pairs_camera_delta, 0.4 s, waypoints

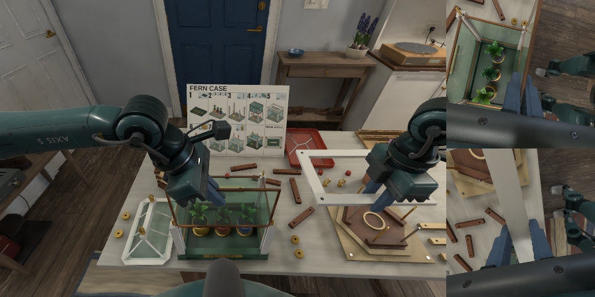R 330 114 454, 0 75 66, 0 66 -75, 26. L -9 98 409, 49 65 59, 0 67 -74, 4. Base. Head 0 42. Camera 634, 0 -74 -67

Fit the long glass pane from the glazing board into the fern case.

R: position x=+0 y=-1 z=-1 rotation rx=+0.6 ry=+0.0 rz=+0.0 grip=-8 | L: position x=-1 y=+66 z=+57 rotation rx=+0.0 ry=+0.1 rz=-0.1 grip=-2 | base forward=+0 left=+0 turn_left=+0.0 | head pan=+0.1 tilt=+0.0
